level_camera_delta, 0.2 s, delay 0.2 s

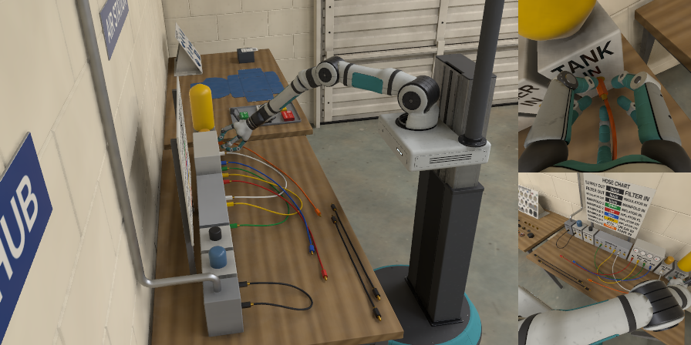R -214 1057 2172, -82 58 5, 56 77 29, 44, tips 0 -30 147, 29 -9 146, 18 24 147, -18 24 146, -29 -10 147. Base. Camera 1118, -3 49 87, 100 5 0

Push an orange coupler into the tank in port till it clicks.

R500500500500500500472t500516500i485505500m491487500r509488500l515505500 B500500500
